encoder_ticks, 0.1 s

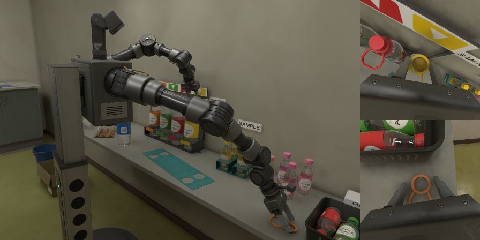R joints 70 60 -122 54 -32 -18 -18, 493 -778 25, 23 -56 -80, -92 -38 1, 69. L joints 120 -10 -124 73 -70 11 16, 657 44 361, 45 22 -87, 44 -90 0, 49. Torso joints 780. Base. Camera -311 -1148 629, 57 78 -27, 81 -58 4
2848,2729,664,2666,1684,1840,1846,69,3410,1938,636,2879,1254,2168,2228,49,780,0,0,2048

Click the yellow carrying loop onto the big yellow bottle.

2832,2721,665,2649,1699,1844,1848,39,3402,1938,634,2882,1257,2159,2234,39,780,0,0,2048
